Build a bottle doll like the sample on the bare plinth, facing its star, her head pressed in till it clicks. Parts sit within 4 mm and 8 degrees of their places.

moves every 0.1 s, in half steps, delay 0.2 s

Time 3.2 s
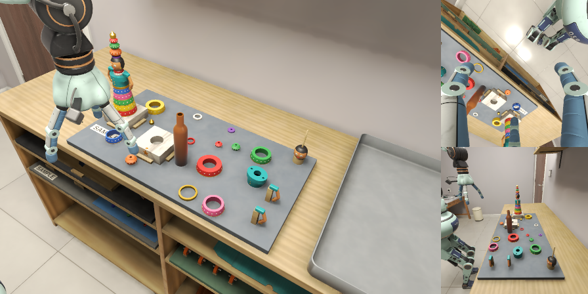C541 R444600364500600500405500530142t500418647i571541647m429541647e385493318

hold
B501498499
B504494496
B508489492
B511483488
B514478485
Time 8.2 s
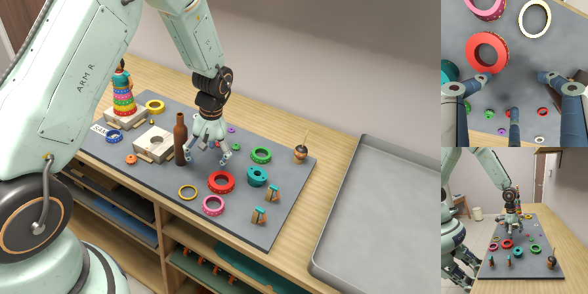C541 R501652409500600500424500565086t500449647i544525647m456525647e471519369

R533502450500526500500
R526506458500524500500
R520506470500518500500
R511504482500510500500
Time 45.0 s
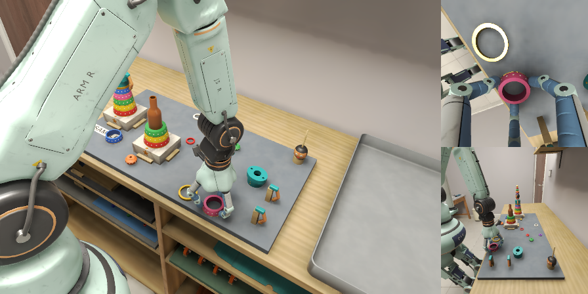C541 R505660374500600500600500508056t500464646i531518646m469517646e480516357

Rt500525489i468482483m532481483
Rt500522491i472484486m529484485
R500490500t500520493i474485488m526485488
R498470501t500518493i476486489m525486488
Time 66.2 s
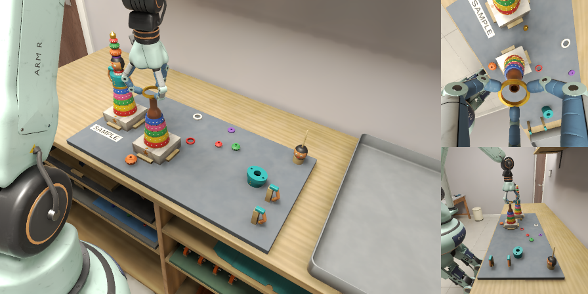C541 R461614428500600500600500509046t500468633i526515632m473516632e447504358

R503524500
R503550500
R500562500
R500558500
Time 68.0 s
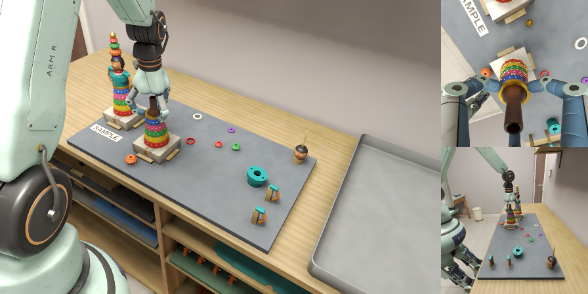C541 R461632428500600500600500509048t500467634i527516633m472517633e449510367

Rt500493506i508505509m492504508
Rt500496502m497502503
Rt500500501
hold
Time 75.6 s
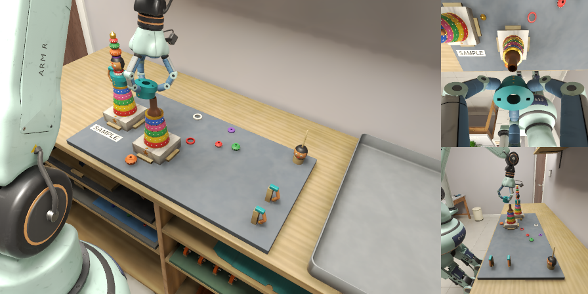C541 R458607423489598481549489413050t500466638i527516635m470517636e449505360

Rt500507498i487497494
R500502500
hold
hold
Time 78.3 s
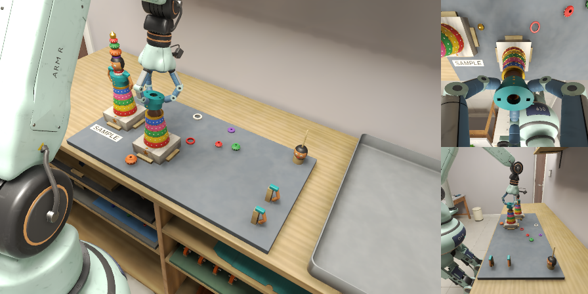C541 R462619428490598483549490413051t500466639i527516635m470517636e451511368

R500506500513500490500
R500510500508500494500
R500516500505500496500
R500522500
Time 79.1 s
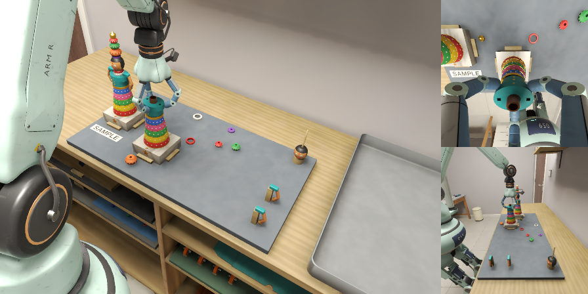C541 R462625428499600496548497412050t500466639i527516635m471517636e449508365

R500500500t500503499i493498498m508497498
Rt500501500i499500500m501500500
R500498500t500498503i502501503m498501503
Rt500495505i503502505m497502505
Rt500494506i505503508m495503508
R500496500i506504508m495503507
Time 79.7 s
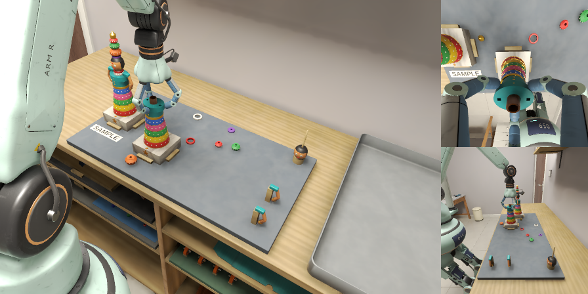C541 R462625428499600496548497412053t500465639i528517636m469518637e449508365

R500474500t500498501i505503504m497502503
R501448502
R506434511
R514436522t500499500
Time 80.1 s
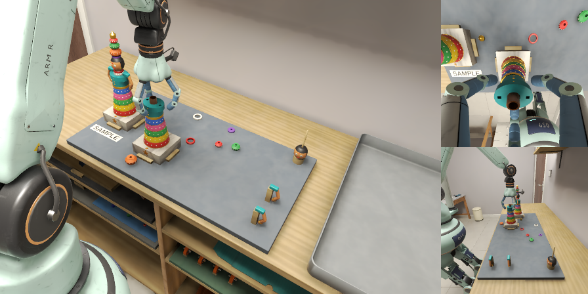C541 R462622429499600496548497412067t500459645i535521645m463521645e449507363

R527458545500500500500t500499500
R538490567502500499500
R546528581
R550554585503500500500
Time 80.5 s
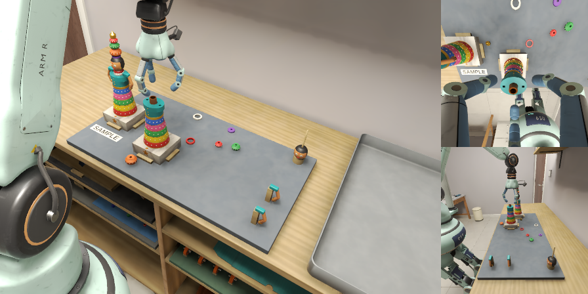C541 R465610434499600496548497412068t500459645i536521644m464521644e449506362

R550572585
R546580581504500499500
R542588576
R540592570
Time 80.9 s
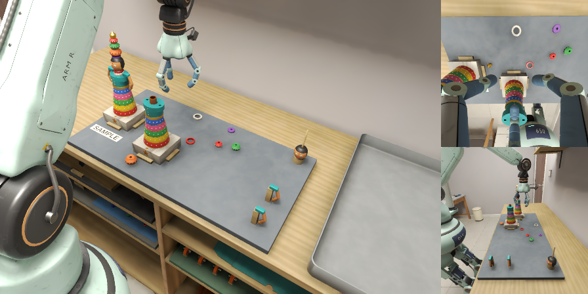C541 R475619451499600497548498412068t500458645i536521644m464521644e455520378

R536596563504500499500
R530594553
R521584537503500498500
R514570525
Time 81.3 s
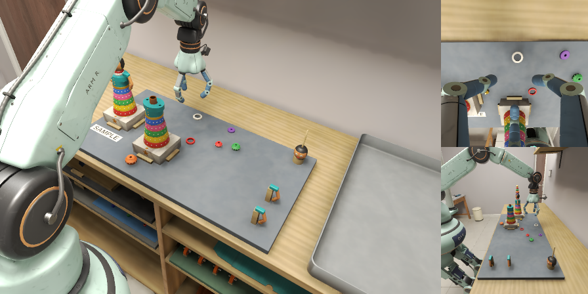C541 R484638467499600498548499412068t500458645i536521644m464521644e461541392

R508552514
R504534505
R501516502
hold
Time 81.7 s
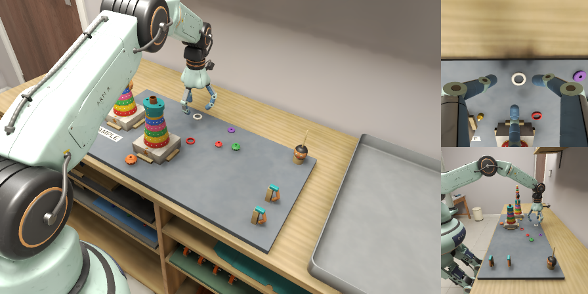C541 R488653472500600499548499412068t500458645i536521644m464521644e463555398

hold
hold
hold
R503508498t500506495i490494489m511494489
R508516497t500510490
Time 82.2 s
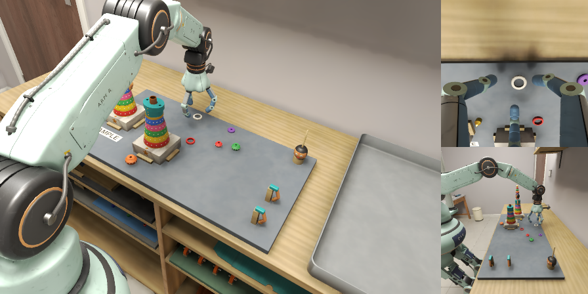C541 R488655473500600500548500412068t500458645i536521644m464521644e463556398

R511522494t500511489i491494490m510494490
R509524496t500509492i498499496m502499496
R505526496i498498499m503498499
R502526499t500503499i497499500
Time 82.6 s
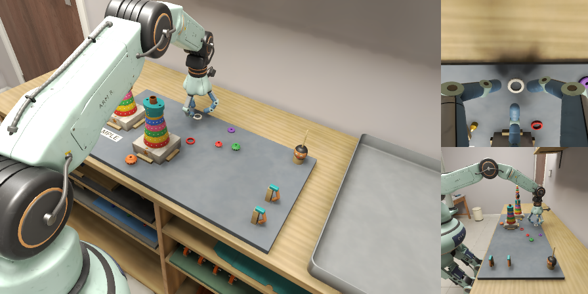C541 R489659472500600500548500412044t500469635i526515633m475515633e464558398

R500522500t500499503i493496497m506496497
R500518500t500493504i498499500m501499500
R500512500t500502499
R502512499t500502498
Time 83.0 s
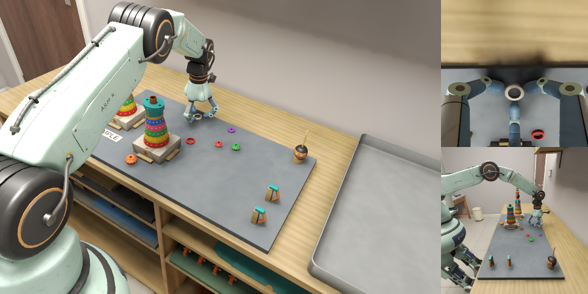C541 R490664472500600500548500412036t500472634i522513632m478513632e465561399

hold
hold
Rt500502500
Ri502501501
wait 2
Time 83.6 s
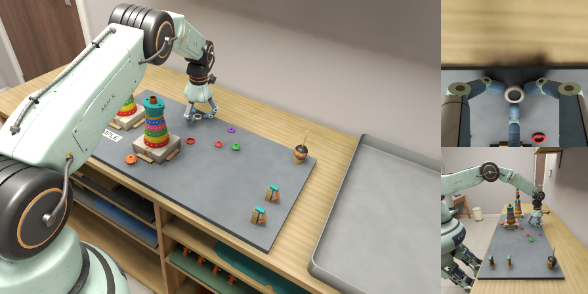C541 R490665472500600500548500412036t500474632i522513632m477513632e465562399

Rt500505501i497498501m504498501
hold
Ri496498501
Rt500503500i496498500m504498500
Rt500501500i498499500m502499500
Rt500501498i496498498m504498498
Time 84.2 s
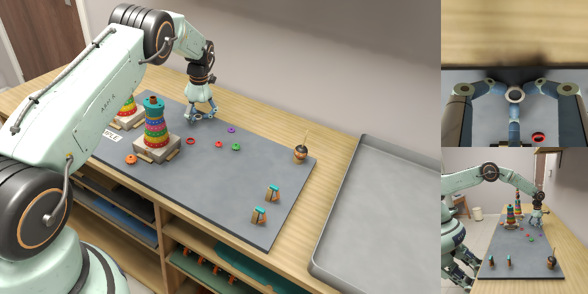C541 R490665472500600500548500412030t500478633i520512633m479511632e465562399

Rt500504496i492495495m508496495
Rt500507495i489494493m511494493
R499502498
R497492500t500506497i491495495m510495495
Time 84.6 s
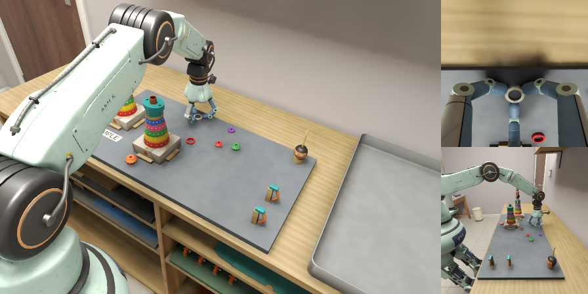C541 R490665472500600500548500412028t500479632i519511632m481511631e465562399

R500482500
R500476500
R499466498t500506497m509495495
R498450497
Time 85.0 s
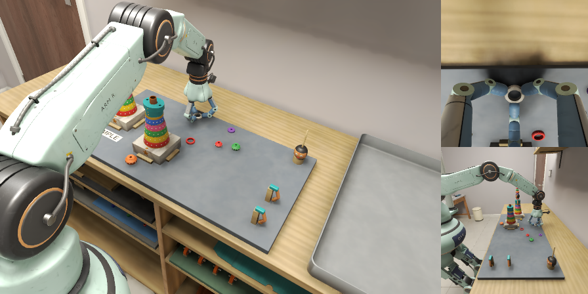C541 R490663471500600500548500412026t500479631i519510631m482510631e465561399

R493428490498500501500
R486406478497500502500
R478394464495500504500
R468400451494500505500
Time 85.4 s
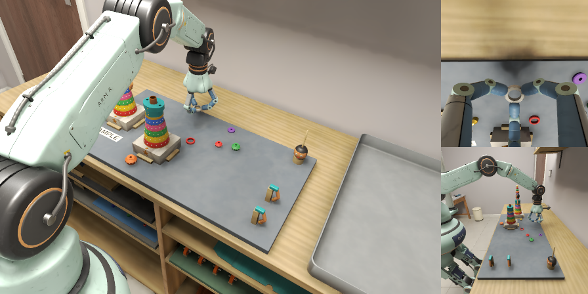C541 R489653470500600500548500412026t500479631i519510631m482510631e464553397

R460408440491500504500
R454418429489500506500
R450426420489500506500
R447434414488500507500i490496495m508494495
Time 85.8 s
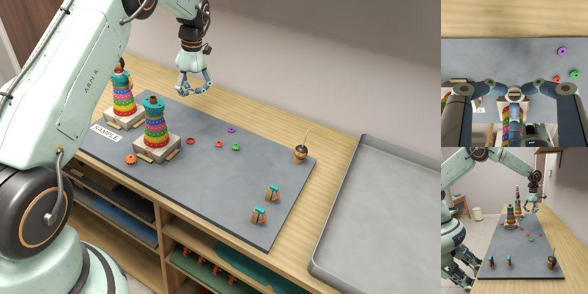C541 R483631461497600496548498412026t500479631i519510631m482510631e460534388

R445448414488500507500
R445458414488500507500
R448470419488500507500
R456484433489500506500
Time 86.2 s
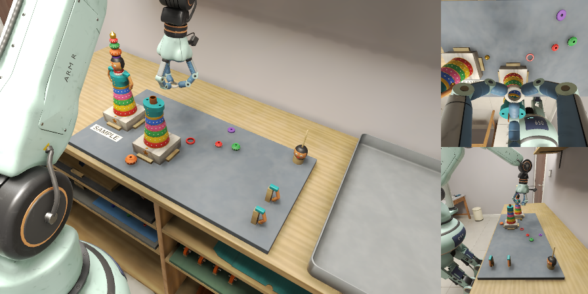C541 R471617443493599489548494413026t500479631i519510631m481510631e454517375

R468498451491500504500
R480508470494500505500
R489510483
hold
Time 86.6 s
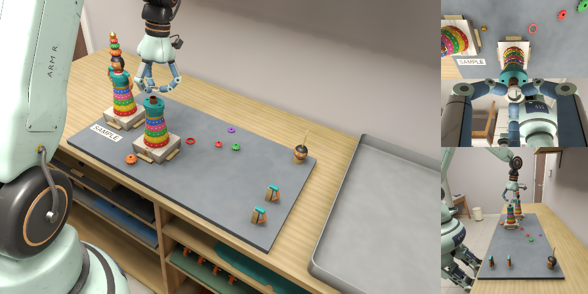C541 R461613428490598483548490413026t500479631i518510631m481510631e450509366

hold
hold
hold
hold
hold
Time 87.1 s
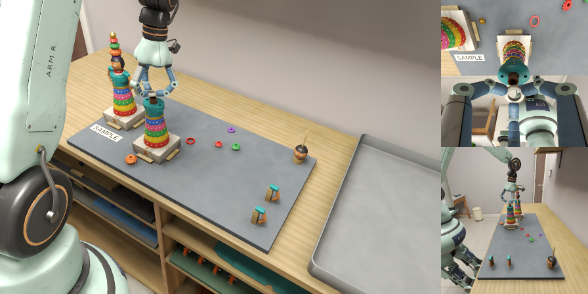C541 R460614426488597481549489413026t500479631i518510631m481510631e450509365

hold
R503504510
R506508518
R506510515
R504510509
R502510503
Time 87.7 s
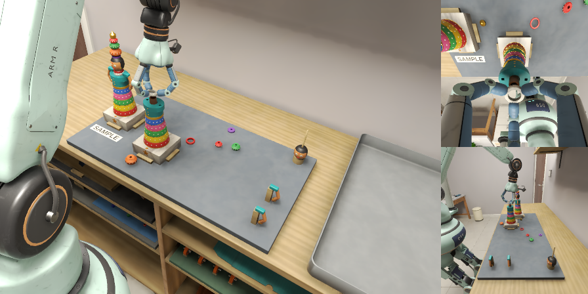C541 R461615427488597481549489413026t500479631i518510631m481510631e451510367

R500510500
R498508497
R498506497
R498506497i491495495
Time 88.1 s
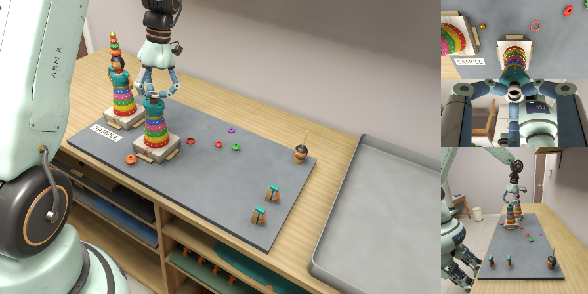C541 R461617429488597481549489413026t500479631i518510631m481510631e451511369

R499508498
hold
hold
hold
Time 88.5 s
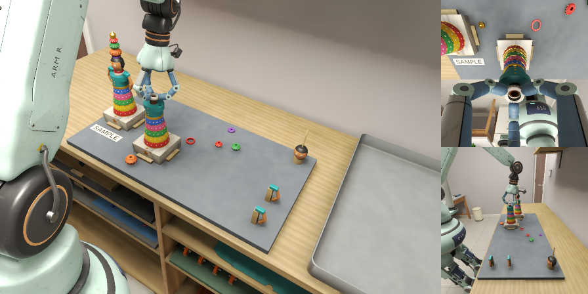C541 R461619428488597481549489413026t500479631i518510631m481510631e451512369

R500500500506500495500
R500502500514500492500
R499502498519500488500
R499502498519500488500
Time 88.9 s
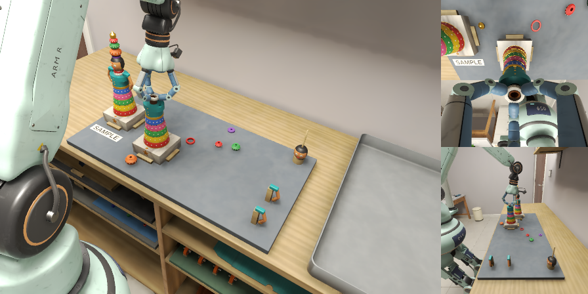C541 R461619428489598483549490413026t500479632i518510631m481510631e451511368

R499502498517500489500
R500504500514500492500
R500506500509500496500
R500510500
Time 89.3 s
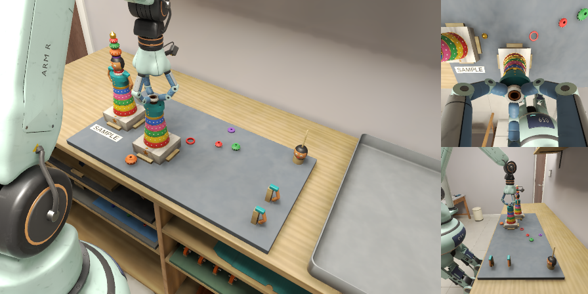C541 R461620428498600496548498412026t500479632i518510631m481510631e448506362

R500508500
hold
hold
hold
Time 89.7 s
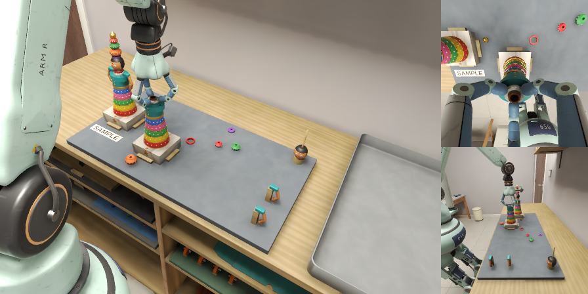C541 R461621428500600500548500412026t500479632i518510631m481510631e448506361

Rt500503498i495497498m505497498
Rt500500499i499500500m501500500
Rt500498500i502501500m498501500
R500496500t500496500i504502500m497502500
R504476502500498500500
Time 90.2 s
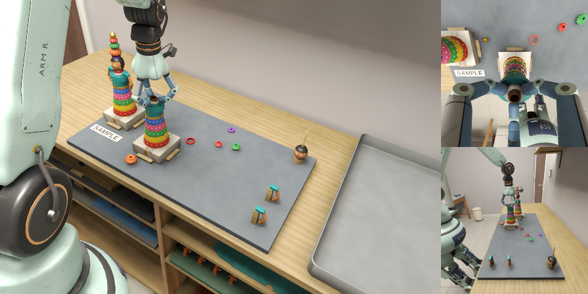C541 R461621428500600500548500412026t500479631i518510631m481510631e448506361

R511458504500496500500
R528462511500486500500t500498501i501502501m498501501
R550484520500476500500m499501501
R569522528499468498500i501501501m499501501
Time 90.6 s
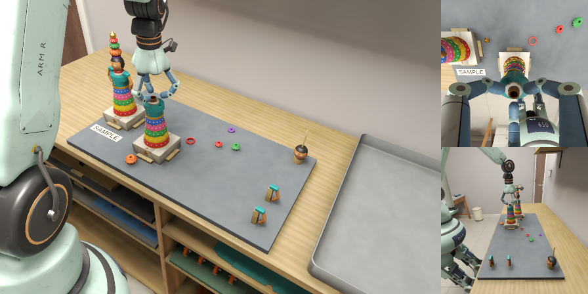C541 R462616429500600500549500413033t500475631i522512631m479512631e448505359

R580558532499464498500
R573588527500466500500
R559602521502472499500
R541608514502480499500
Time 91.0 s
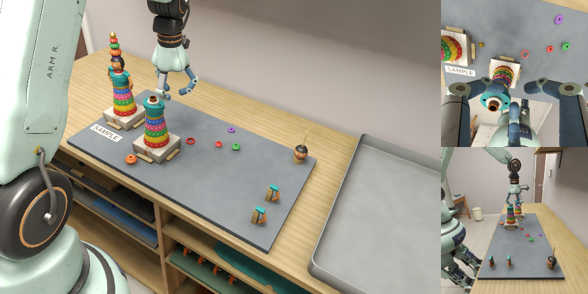C541 R475620434500600499567500426036t500473632i522513632m478512632e454510366

R527606512502486499500
R516592508
R507578502502496499500
R503554500
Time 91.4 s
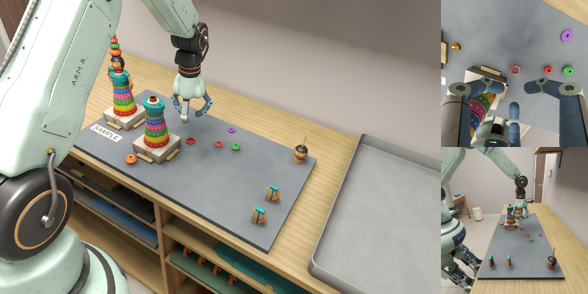C541 R485642438500600499579500438036t500473632i523513632m478513632e462523378

R500532500
R500516500
hold
hold
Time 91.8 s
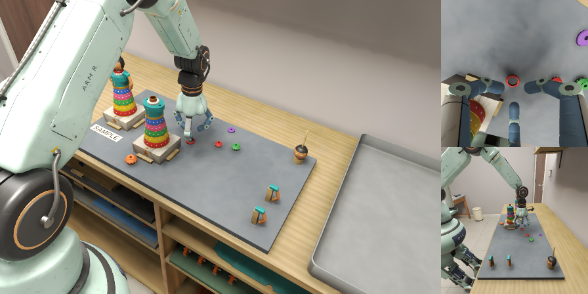C541 R487655438500600500580500440036t500473632i523513632m477513632e464530383

hold
hold
R497518502t500501500i499500500
R495536504
R495540504
